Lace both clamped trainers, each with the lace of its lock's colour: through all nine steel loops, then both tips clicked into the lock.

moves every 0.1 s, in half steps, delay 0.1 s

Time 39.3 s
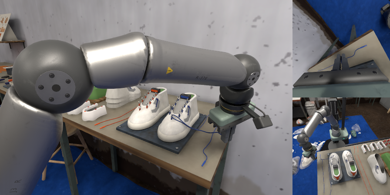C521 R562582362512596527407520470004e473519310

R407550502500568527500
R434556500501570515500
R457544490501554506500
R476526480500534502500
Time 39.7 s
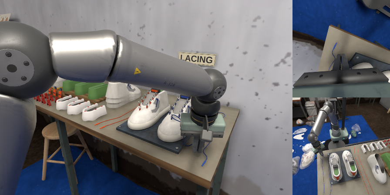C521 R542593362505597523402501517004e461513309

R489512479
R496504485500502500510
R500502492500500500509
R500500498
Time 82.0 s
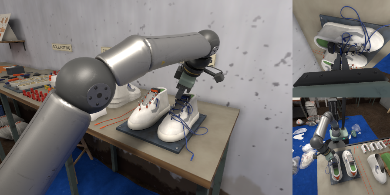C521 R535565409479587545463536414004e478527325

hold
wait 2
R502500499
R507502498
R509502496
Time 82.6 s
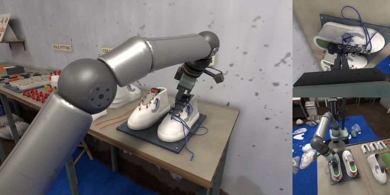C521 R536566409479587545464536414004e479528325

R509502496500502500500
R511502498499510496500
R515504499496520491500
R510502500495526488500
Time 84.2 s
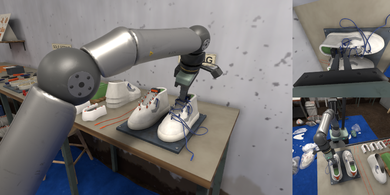C521 R541564407500591542448536423013e472523324

R514502491498500500500
R507502498
hold
hold
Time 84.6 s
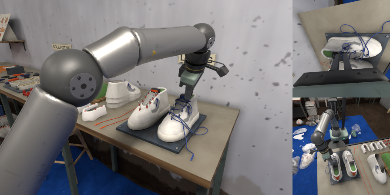C521 R544563404502591541448536423013e473524324

R500502500
hold
hold
hold
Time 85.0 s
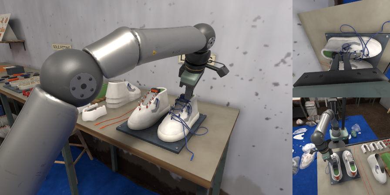C521 R544563404502591541448536423013e473524324

hold
R509508498501498502500
R519516498505498505500
R518526502503498505500
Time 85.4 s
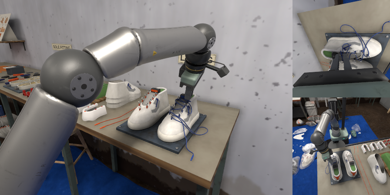C521 R545564404501591542449536422013e474524324

R508528508
R504520507
R503512503
R500504502
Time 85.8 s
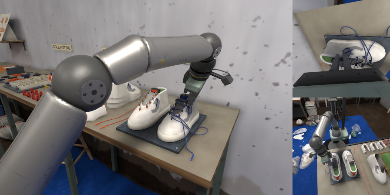C521 R548569405499590543448536422013e477526325

hold
R500504502500500500488
hold
hold
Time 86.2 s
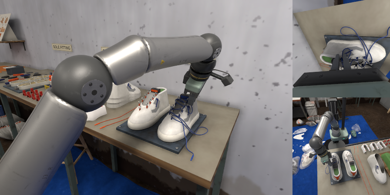C521 R547569405499590543448536422003e477526325

hold
hold
hold
R514502495
R527500482500504500500
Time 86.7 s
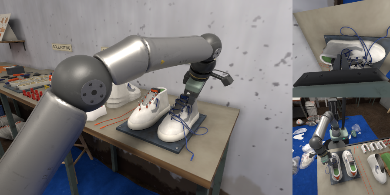C521 R548569405499590543449536422003e477526325

R540492456497522497500
R548480431493540494500e477480486
R555476408489546493500
R562480396486544490500
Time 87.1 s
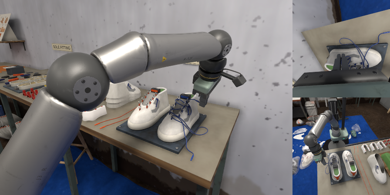C521 R557567393510592539435535433003e476525323

R575484387482538489500
R581488388480530489500
R569492410480526489500
R546496439482526491500
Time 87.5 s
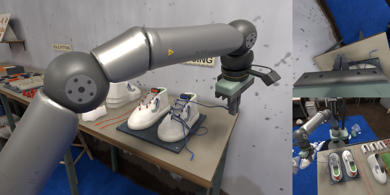C521 R574564369525594522421533448003e477524319

R514512483490530506500
R486530517499534522500
R460552544503536530500
R445570559505536532500
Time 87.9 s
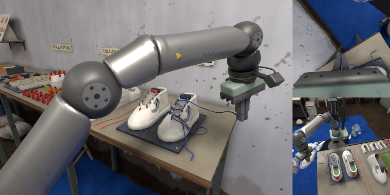C521 R575568367521597511408523467003e482529323

R440580560505536532500
R442584554505538530500
R444586536505554520500
R449582514504568509500
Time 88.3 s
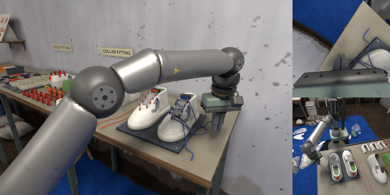C521 R562586379502599511400502497003e482532329

R460556496501556502500
R476530482500532500500
R489514477500514500500
R496504481500504500510
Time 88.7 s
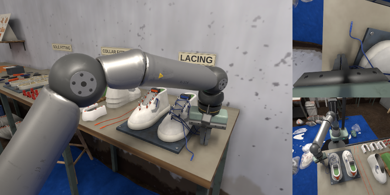C521 R554597378504599511405500532003e474526329

hold
hold
R500500500
R500498500
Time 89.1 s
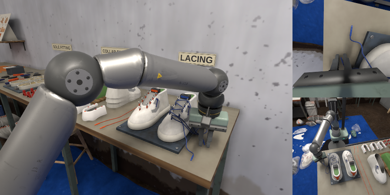C521 R554597376504599511405500532013e473525328

R500484500502500499500
R503472505507500498500
R511470530511500497500
R518480554514500495500
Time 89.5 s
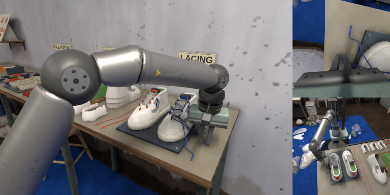C521 R555593377505599515405500533013e472524327

R512490542
R505496514504500499500
hold
hold
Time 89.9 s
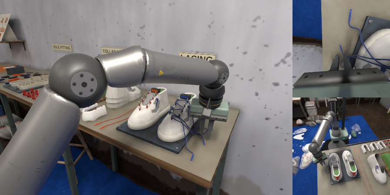C521 R557591384507598520405500533013e474526329

R496512501496480501500
R493524502493464502500
R496528501496474501500
R498524500498492500500
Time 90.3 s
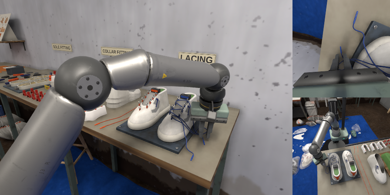C521 R556594384503598518401500517013e476527329

R498518500
R500510500500500500487
R500502500
hold
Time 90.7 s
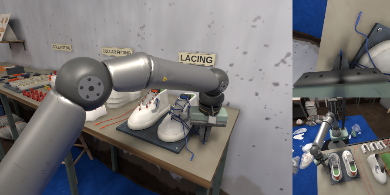C521 R556597384503598518401500515004e476528329

hold
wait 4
R500474500
R500444502502504499500
R501416506514520495500
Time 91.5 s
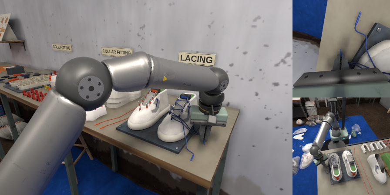C521 R556595384503598518401500515004e476528329

R500402516527536490500
R499396529537546484500
R498404543541550483500
R496414557548536479500
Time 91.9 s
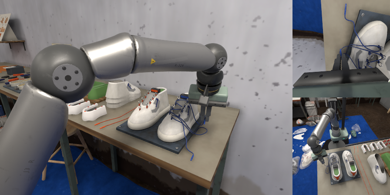C521 R556575388516593533408502539004e468521324

R494426568552518472500
R490438584556508466500
R487454596554502466500
R483486595540500473500
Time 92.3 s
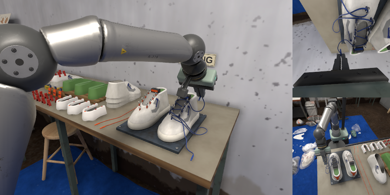C521 R554558403540569560417500556004e456514317

R484516585522500485500
R488526551510500494500
R493520513503500497500
R494510492
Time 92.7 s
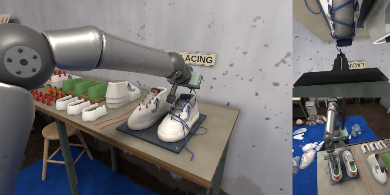C521 R551559420548550572417499556004e456514318

R493506488
R491500487
R490502483
R491504486
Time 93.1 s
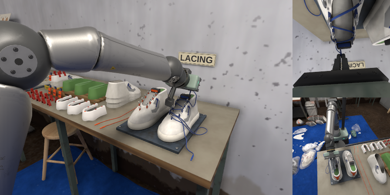C521 R550560418549548573417500556004e455513316

R494504490
R495504495
hold
R499494498
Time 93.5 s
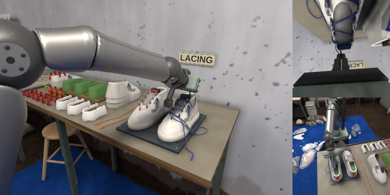C521 R549560416549549572417500556004e454513315

R498486500
R497482497
R498488493
R494492490
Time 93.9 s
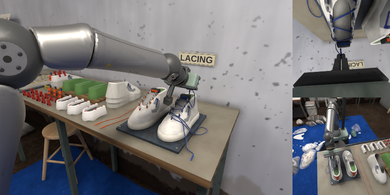C521 R548558416548550572417500556004e453512315

R491498487
R492502490
R497504495
hold
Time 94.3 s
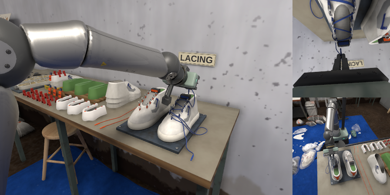C521 R547557414548549572417500556004e452512313

hold
R500504500
R500510500
R502512500
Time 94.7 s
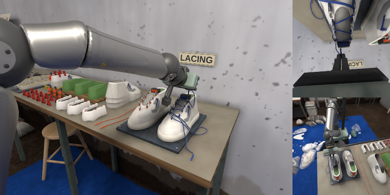C521 R547558414548549572417500556004e452512312

R502510500
R500510500
R500510502
R500508502
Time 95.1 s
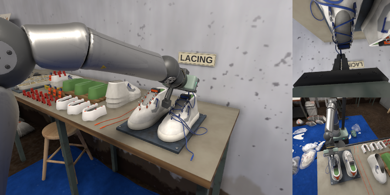C521 R547559414549549572417500556004e452512312

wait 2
R500504500
R500500500500500500510
R500500500500500500509
hold
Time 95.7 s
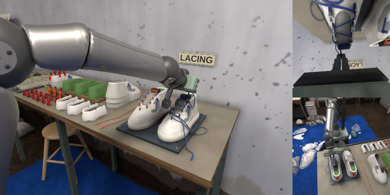C521 R547559414549549572417500556014e452512312

hold
hold
R494494492
R487486485500500502500
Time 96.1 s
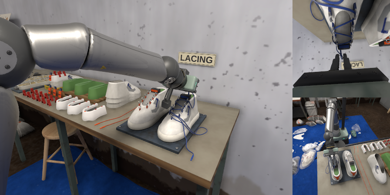C521 R547559413549549572417500556013e452512312

R483468477487498509500
R481456475475498517500
R487454460469500519500
R510478426466498521500
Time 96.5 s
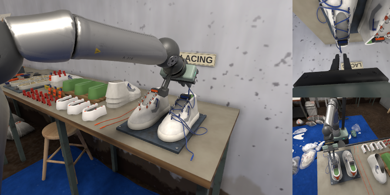C521 R543551408543561566417500555013e448510311

R531502398466496523500
R542516385466494523500
R537524392468492521500
R513534415475494517500e519506507
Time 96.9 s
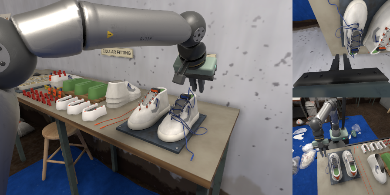C521 R549552386530582548415500553013e453512312

R488550437481496512500
R474570453484496508500
R478592454484496508500
R477614459486498509500
